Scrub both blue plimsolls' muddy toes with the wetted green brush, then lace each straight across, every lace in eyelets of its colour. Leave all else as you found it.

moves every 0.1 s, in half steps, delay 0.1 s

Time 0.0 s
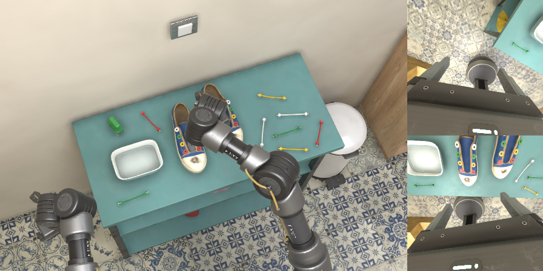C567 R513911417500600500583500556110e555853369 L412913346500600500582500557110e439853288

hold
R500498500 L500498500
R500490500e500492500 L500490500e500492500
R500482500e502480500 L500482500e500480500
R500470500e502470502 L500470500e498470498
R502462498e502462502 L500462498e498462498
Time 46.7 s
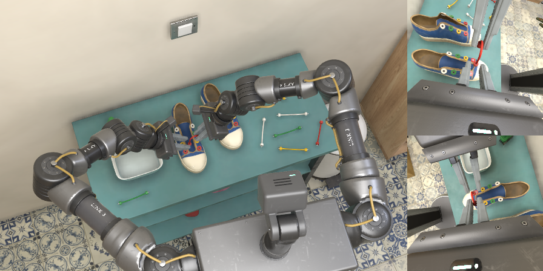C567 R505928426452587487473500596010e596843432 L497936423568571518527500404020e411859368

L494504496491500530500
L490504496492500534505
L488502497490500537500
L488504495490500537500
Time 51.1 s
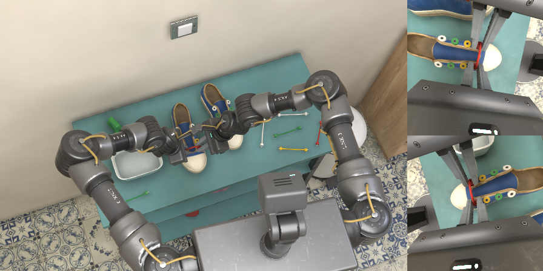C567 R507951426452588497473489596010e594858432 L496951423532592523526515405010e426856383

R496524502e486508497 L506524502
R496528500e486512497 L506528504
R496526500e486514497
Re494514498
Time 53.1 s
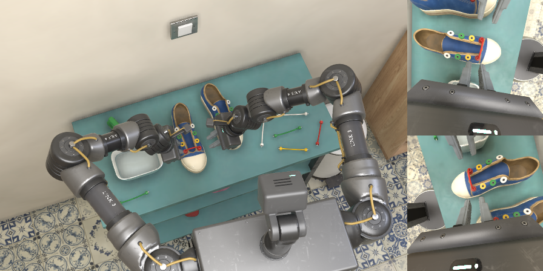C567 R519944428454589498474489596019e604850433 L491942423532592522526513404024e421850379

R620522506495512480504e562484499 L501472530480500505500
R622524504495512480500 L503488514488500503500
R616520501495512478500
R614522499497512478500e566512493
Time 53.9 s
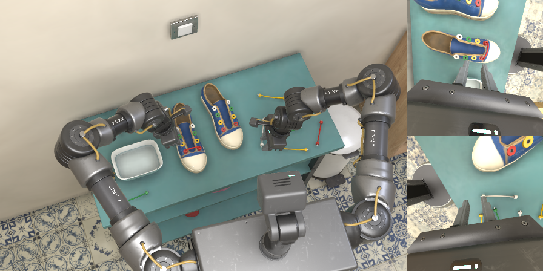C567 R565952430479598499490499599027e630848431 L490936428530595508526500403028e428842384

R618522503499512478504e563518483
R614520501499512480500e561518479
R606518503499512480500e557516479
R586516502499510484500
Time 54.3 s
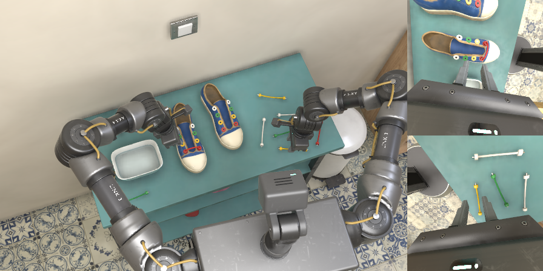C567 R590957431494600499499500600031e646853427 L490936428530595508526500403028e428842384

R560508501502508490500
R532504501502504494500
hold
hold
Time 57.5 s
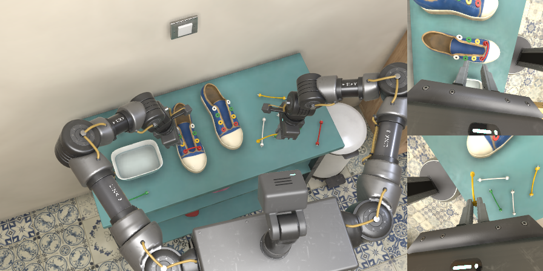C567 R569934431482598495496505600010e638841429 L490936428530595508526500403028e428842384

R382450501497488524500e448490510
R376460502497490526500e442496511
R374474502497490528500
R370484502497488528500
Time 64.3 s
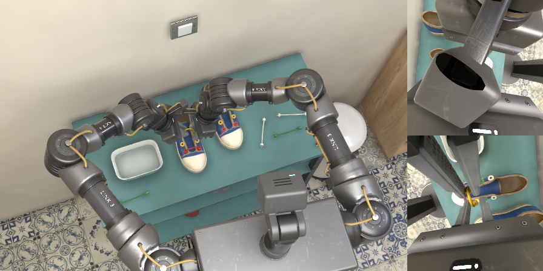C567 R502936431474596494474499596022e577847427 L496926430548587513526500403010e421843379

R502500500
R500500500500500500478
hold
hold
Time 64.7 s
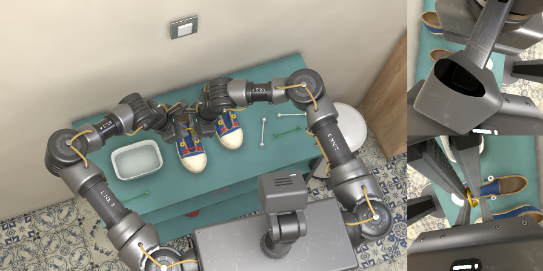C567 R502936432474596495474498596017e577847427 L496926430548587513526500403010e421843379

hold
hold
hold
R504504500500500504500 L498512498502500500500
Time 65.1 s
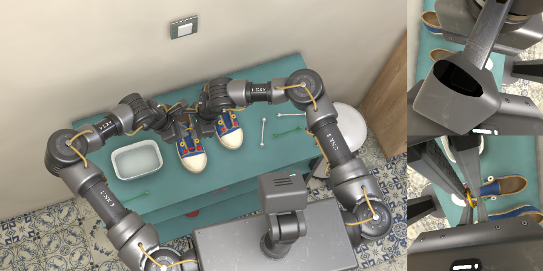C567 R502936432474596495474498596010e577847427 L496926430548587513526500403010e421843379

R508514500503500512500e533510513 L494532494508500502500e496512496
R514526501503498520500 L490554492512500503500e488528493
R518534501503498526500 L490564492516500503500e483542489
R520536501503498528500 L488568493516500503500
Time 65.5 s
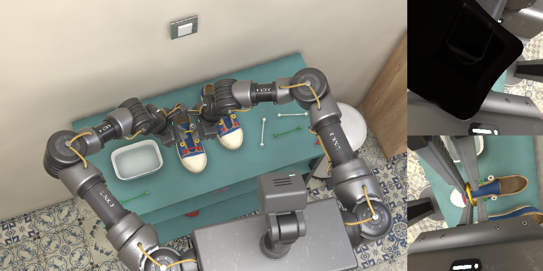C567 R504940432466594496473495596010e586851430 L494933429547586518526505404010e419848378

R516534501505498524500 L488566493516500503500
R508528502505500518500 L492556496512500503500
R502526500 L496544500
R498518500500500504500 L500526502
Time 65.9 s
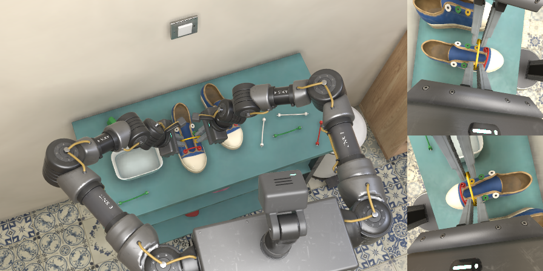C567 R506945432454589498474489596010e595858432 L493944428545586525526514404010e418855376

hold
hold
R500500500
hold
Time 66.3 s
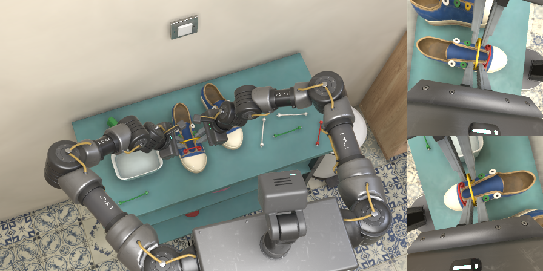C567 R506948432452588498474488596010e596860432 L493948428545585526526515405010e418858376

R500502500 L500500500
R498506500500500498500 L500506502
R498510498500500496500 L502510504500500502500
R496512498 L504512504
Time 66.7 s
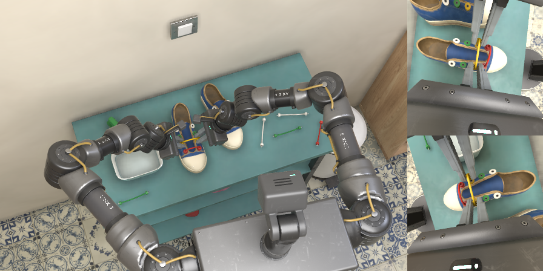C567 R506948432453588498474488596010e595860432 L493948428545585526526515405010e418858376

R496512500 L502512504
R496514500500500498500 L502514504
R496518500 L504518504
R494524500 L504522504
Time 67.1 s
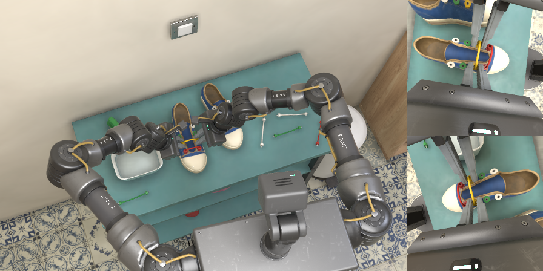C567 R505950432454589498474489596010e593861431 L493950429544586526526516405010e419860377

R494526500 L504528504e512512509
R496522500 L504526504
hold
hold
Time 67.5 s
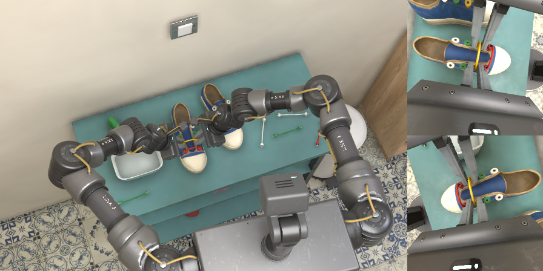C567 R505951432454589499474488596010e592862431 L494951429544586527526517405010e420860378

R498512502500498498500 L502510500498500500500
R502502502500500500510 L500502498500500500510
R502500502500500500505 L500500498500500500505
L500498498
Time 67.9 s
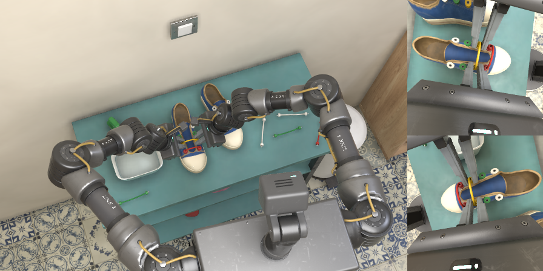C567 R505952433454589498474488596018e594863431 L493951429545585527526517405011e420860377

hold
R502496498 L500494498
R510488502 L488486495
R522476505 L473472489500500500503
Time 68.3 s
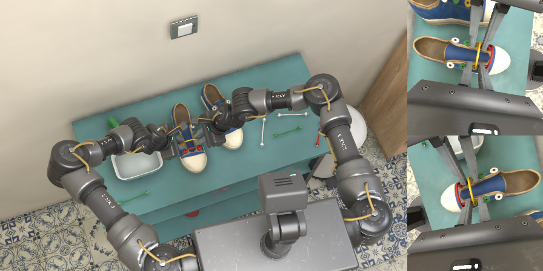C567 R505951432454589498474488596015e593862431 L494951429544585527526517405015e420860377

R528456509500500498500 L459454482498500502500
R525444513498500496510e520446505 L449446470496498506503
R505440520493500484500e474438497 L434462449491496512500e464448464
R487446529489502474513e433438489 L419486426485494519500
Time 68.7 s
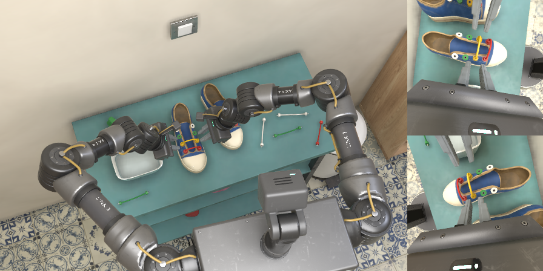C567 R510943435455589498473489596015e596853432 L485942425542587526526516405021e412852370

R475458525489502472500 L410504416481492523500
R479472519491502478500 L408516410479492525505
R488486511 L412522412481492527500
L416530414481492527503
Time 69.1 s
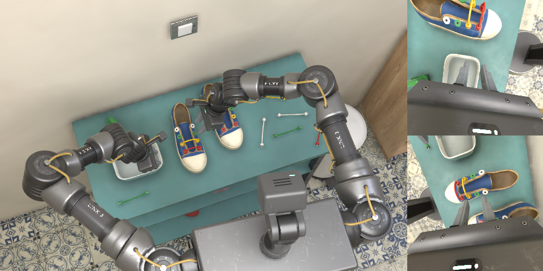C567 R506936439469595492473499596028e585847430 L470942411530594518529509405026e408847364

L418540416483492525500e476518465
L420548420483492525500
R498500500 L422554421485492523500
Re500498500 L427552427485492521503e483538471
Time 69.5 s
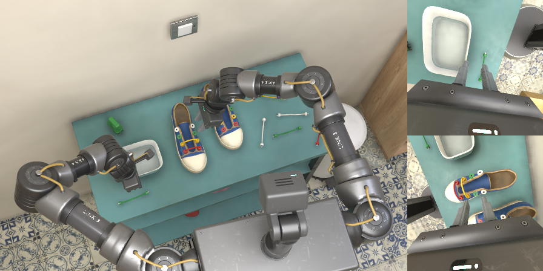C567 R507935439470595492474500596028e583846429 L455949394513599509533504406029e403849357

L441540443489494517500e483536471
L460528460493496512500
L479514479496498508500
hold
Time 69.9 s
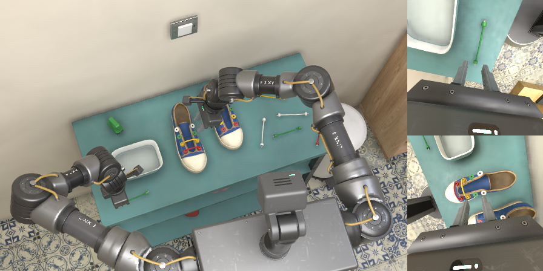C567 R506935439470595492474500596028e583846429 L442958382501600501537500407032e400855352

hold
hold
hold
L502516502500500500495
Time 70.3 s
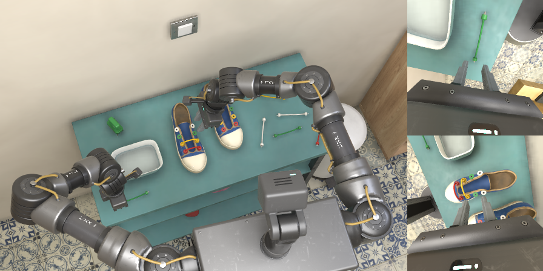C567 R506935439470595492474500596028e583846429 L442958381500600500537500407032e400855352

L502534502500498500492
L502542502
L502536502
L502530500
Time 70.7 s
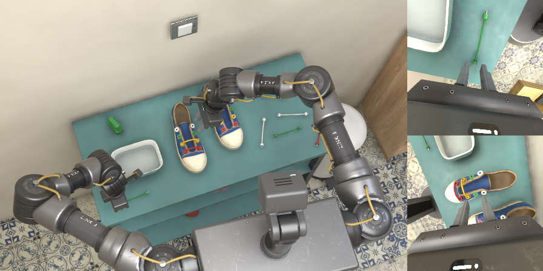C567 R506935439470595492474500596028e583846429 L442964382500600500538500407024e401860354

L502524498
hold
L500504500
hold
